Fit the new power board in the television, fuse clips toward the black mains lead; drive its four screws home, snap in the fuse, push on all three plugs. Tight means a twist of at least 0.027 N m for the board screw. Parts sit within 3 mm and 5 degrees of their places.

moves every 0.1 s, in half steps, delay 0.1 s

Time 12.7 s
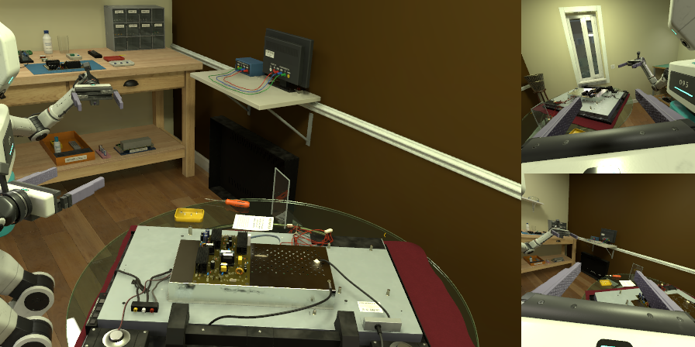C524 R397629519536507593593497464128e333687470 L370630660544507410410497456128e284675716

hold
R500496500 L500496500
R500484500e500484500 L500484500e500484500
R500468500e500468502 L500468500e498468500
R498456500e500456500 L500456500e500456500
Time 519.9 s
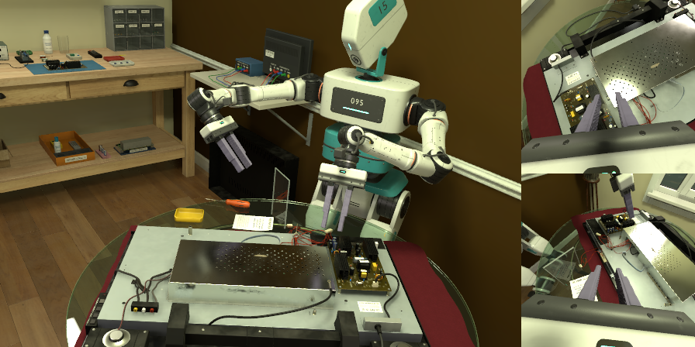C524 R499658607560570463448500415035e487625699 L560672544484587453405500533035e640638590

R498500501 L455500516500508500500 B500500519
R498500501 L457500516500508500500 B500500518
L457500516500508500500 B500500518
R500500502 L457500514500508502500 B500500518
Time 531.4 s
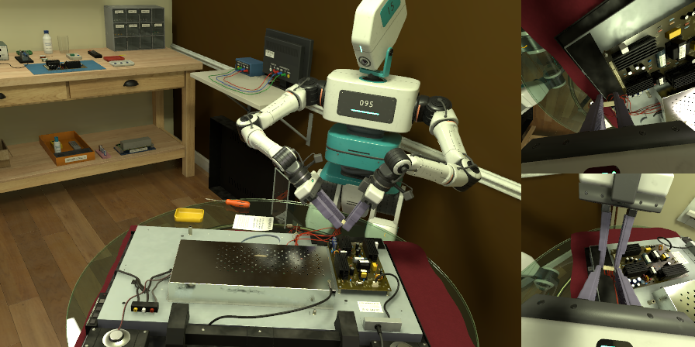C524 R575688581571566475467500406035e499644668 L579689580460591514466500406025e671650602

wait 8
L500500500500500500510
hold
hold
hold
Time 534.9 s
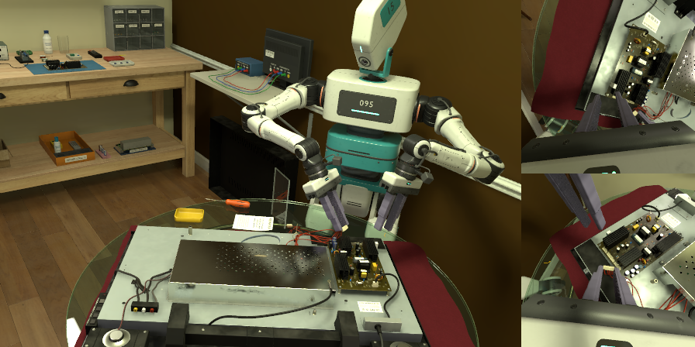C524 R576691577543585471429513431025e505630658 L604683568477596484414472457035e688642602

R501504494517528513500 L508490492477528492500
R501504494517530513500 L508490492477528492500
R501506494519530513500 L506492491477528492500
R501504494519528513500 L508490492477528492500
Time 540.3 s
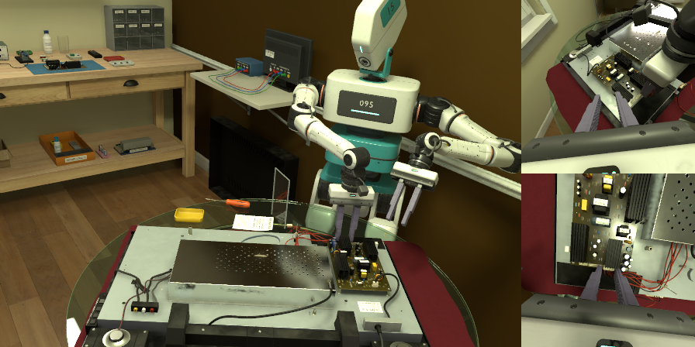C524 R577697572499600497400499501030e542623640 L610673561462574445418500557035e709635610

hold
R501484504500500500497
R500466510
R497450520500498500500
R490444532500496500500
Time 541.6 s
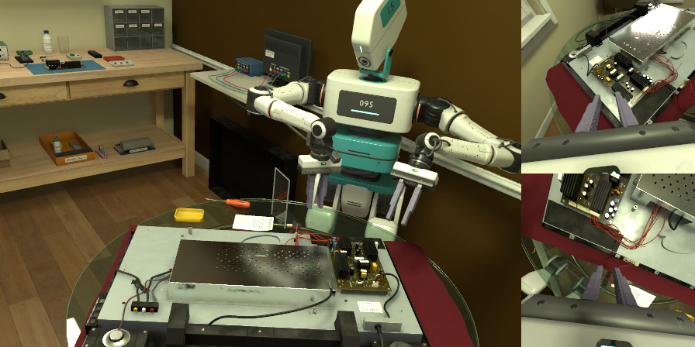C524 R551685602500600500404500471027e502616660 L610673561462574445418500557035e709635610

R459554549527504507500
R470560538527512507500
R477562533527514507500
R478556532527514509500
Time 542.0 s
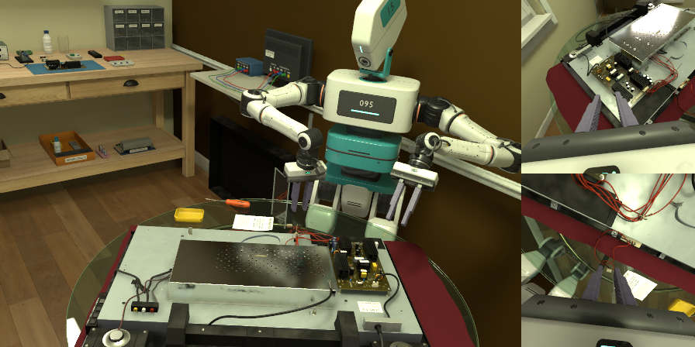C524 R543697613497598519403502476027e502622660 L610673561462574445418500557035e709635610

R484544525521510507500
R490532516514508503500
R494516507506504501500
hold
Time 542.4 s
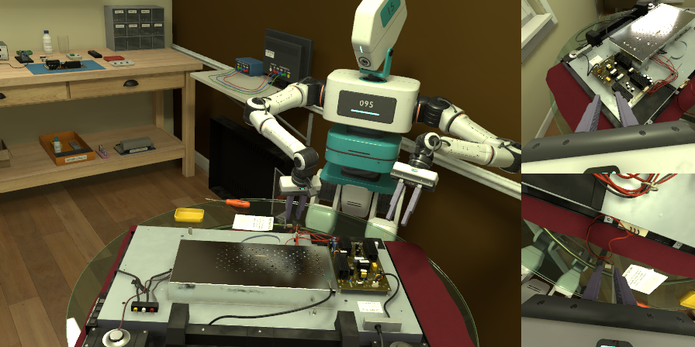C524 R540706617495594533401501484027e505626657 L610673561462574445418500557035e709635610

R500500500
hold
hold
hold
hold
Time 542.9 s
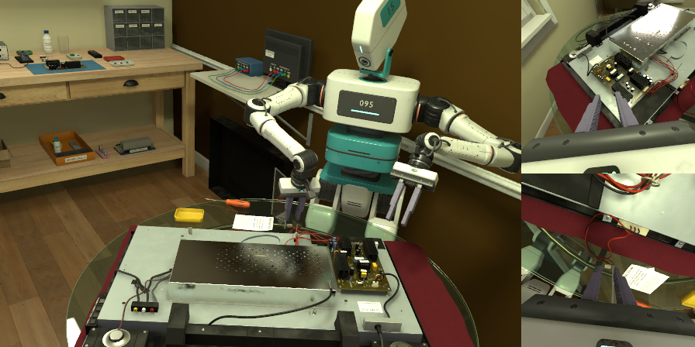C524 R540706617495594533401500483027e505626657 L610673561462574445418500557035e709635610

hold
R497514503496500499505
R497528505492500500500
R497532505492500500500
R497530505494500499500
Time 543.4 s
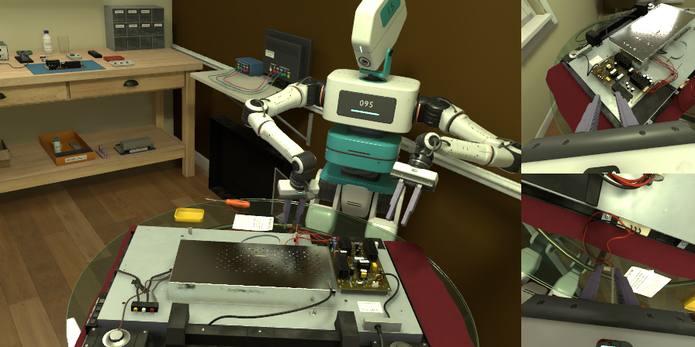C524 R539711618495596529401500483032e503628660 L610673561462574445418500557035e709635610

R497524503
R500518502
R502516500
R502516500
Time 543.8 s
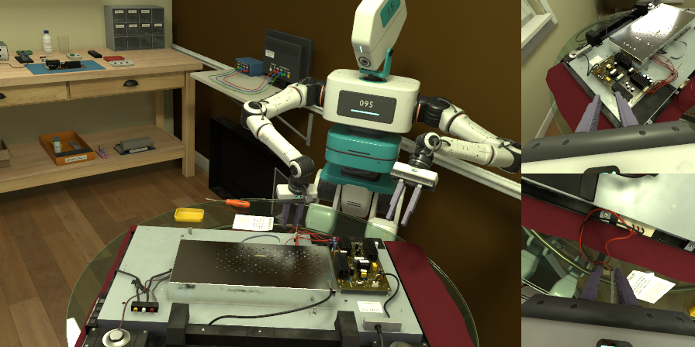C524 R539715619496596528401500483032e502630660 L610673561462574445418500557035e709635610

R500516500
R500514500
R500508500e500496500
hold
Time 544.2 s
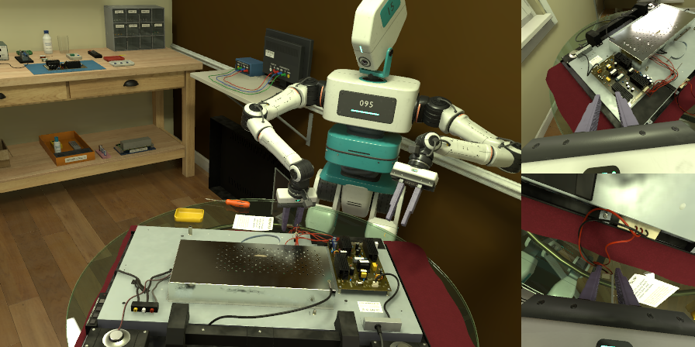C524 R539718619496596528401500483032e503631660 L610673561462574445418500557035e709635610

hold
R500500500
hold
hold
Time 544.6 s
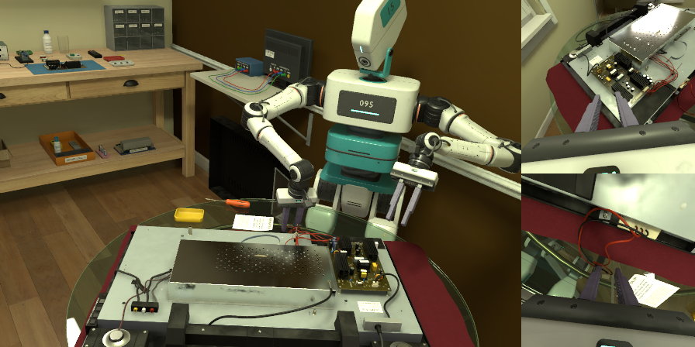C524 R539718619496596528401500483032e503631660 L610673561462574445418500557035e709635610

hold
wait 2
R502500499498500500493
hold
R503498497500500500500
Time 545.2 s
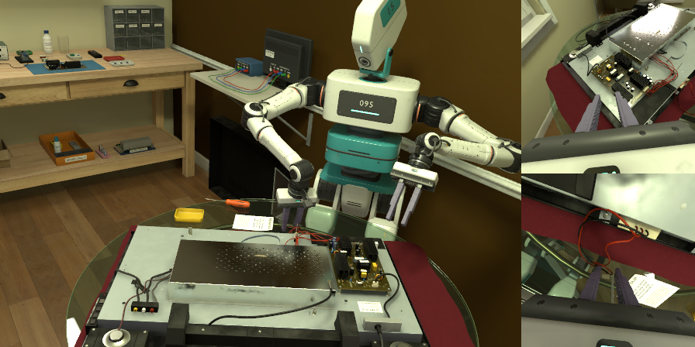C524 R539718619496596527401500483032e502631660 L610673561462574445418500557035e709635610

R503498497
hold
hold
hold
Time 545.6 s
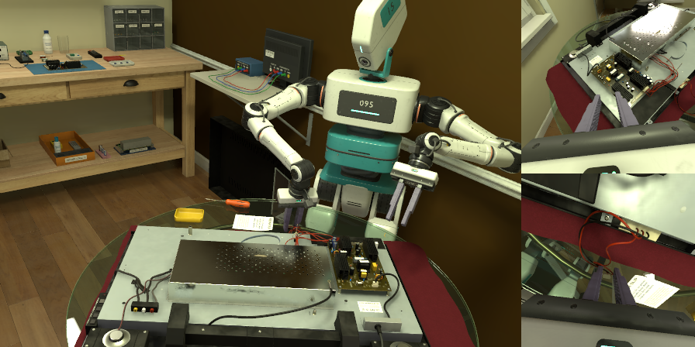C524 R540718618496596527401500483025e503631660 L610673561462574445418500557035e709635610

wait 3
R500500498
R501502496
R503502497
hold
hold
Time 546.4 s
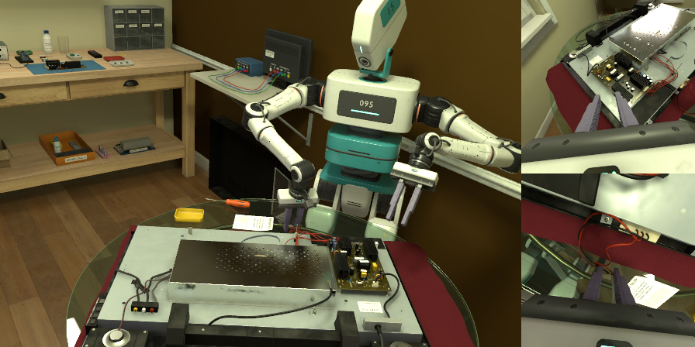C524 R540718618496596528401500483025e504631659 L610673561462574445418500557035e709635610

hold
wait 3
R498500500500500500490
R498500500500500500490
R500500500500500500490
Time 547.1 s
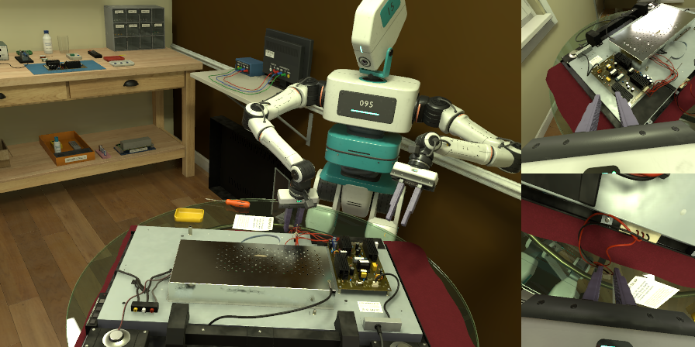C524 R540718618496596528401500483025e503631659 L610673561462574445418500557035e709635610

hold
R500500500500500500491
R500500500500500500491
R500500500500500500491
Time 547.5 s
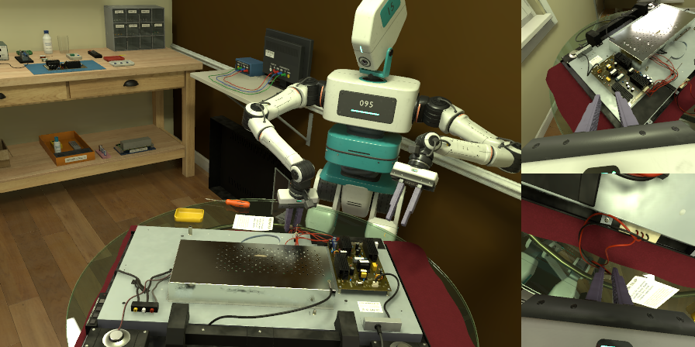C524 R540718618496596528401500483018e503631659 L610673561462574445418500557035e709635610

hold
hold
hold
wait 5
R501484494
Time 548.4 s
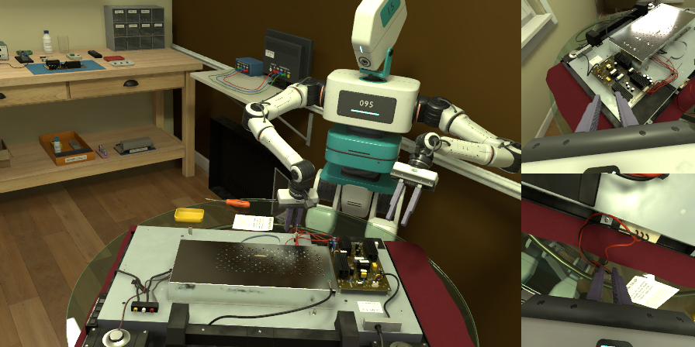C524 R540718618496596528401500483017e503631659 L610673561462574445418500557035e709635610

R503468488
R509452480498500500500
R517440471494500499500
R529428458488500499500
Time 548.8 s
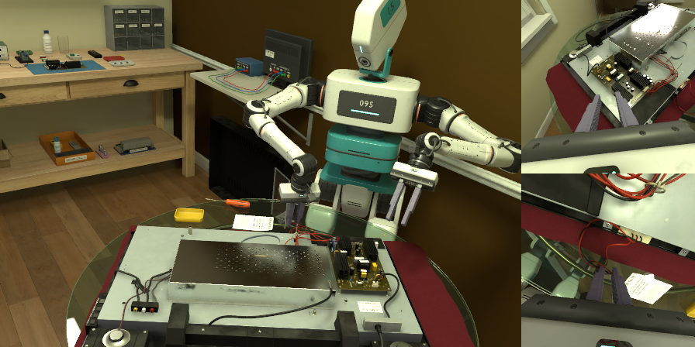C524 R542708613496597525401501483017e504626658 L610673561462574445418500557035e709635610

R537422451486502499500
R536432455489510495500
R532450465495522495500
R523470475501530494500
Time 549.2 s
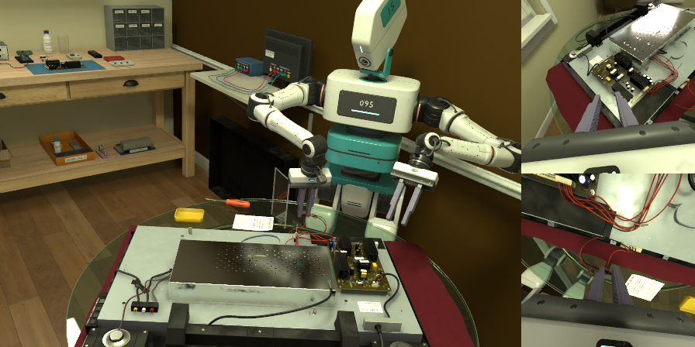C524 R549694604500598518400502492017e508620654 L610673561462574445418500557035e709635610

R516482484506534493500
R513490489508536494500
R513492491510536494500
R513494491510536494500
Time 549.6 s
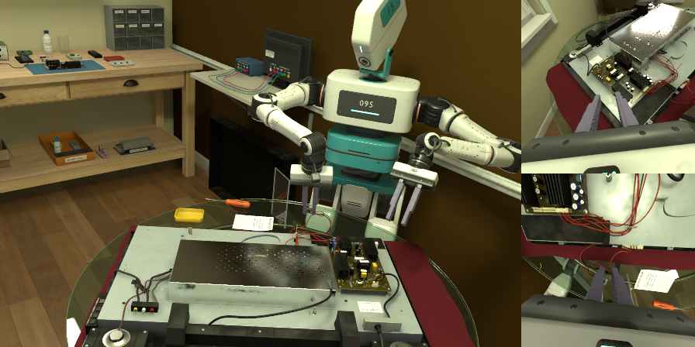C524 R553690601510597522402506519017e511620652 L610673561462574445418500557035e709635610

R513494491508534494500
R513496491508534494500
R511496490510536494500 L497502503500502500496
R510496492510536494500 L484504515497508503500
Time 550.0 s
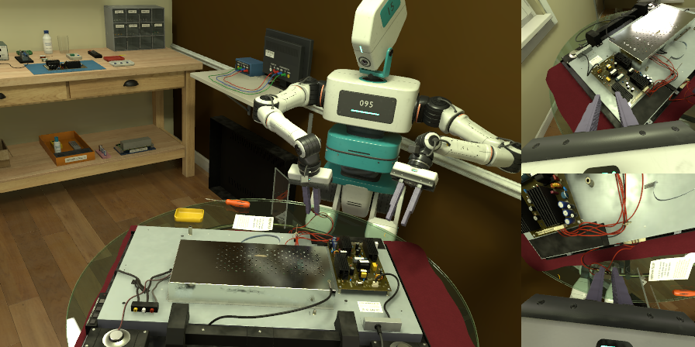C524 R555689599521595525411508545017e512622652 L610673561462574445418500557035e709635610

R510496492510534494500 L467508527494518507500
R509496490510534494500 L453510538494524509500
R511496490510534494500 L446512544493528511500
R511496490510536494500 L445512548493530513500
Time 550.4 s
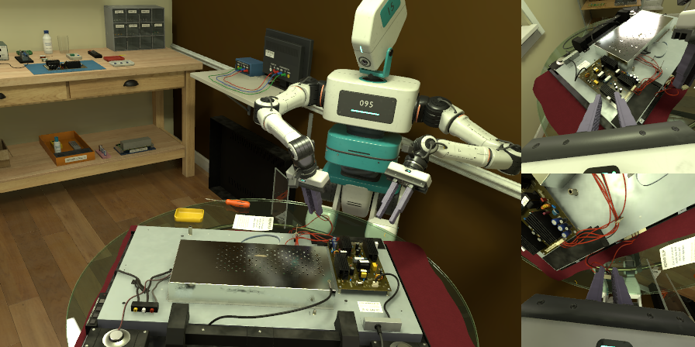C524 R558688597532591525427508568017e512623652 L600675569448569449429498570031e709638611

R511496490508536494500 L444512550493530513495
R511496490508534492500 L445512548493530511500
R509496490510534492500 L445512548493530511500
R509496490512536495500 L445514548493530513500
